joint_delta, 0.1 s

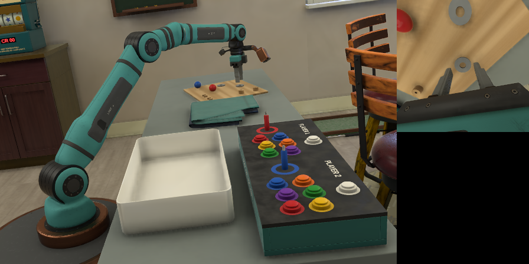R joints -35 43 55 0 82 65, 871 567 786, -1 0 -100, 50 87 -1, 48. Base. Camera 393 -1473 1238, 11 94 -32, 98 -16 -12

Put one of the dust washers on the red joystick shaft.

R500499505499494492500 B500500500
